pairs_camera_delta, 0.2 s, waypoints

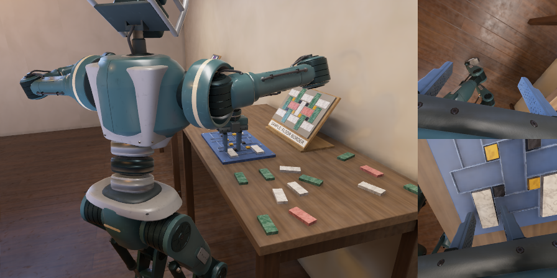R 89 34 1140, 3 93 36, 96 -12 24, 41. L -411 -140 1319, 2 93 36, 86 -20 46, 110. Base. Camera 485, -3 -93 -36

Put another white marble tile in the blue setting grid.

R: position x=+23 y=+2 z=-29 rotation rx=+0.1 ry=-0.3 rz=-0.4 grip=+1 | L: position x=+0 y=+0 z=+0 | base forward=+0 left=+0 turn_left=+0.0
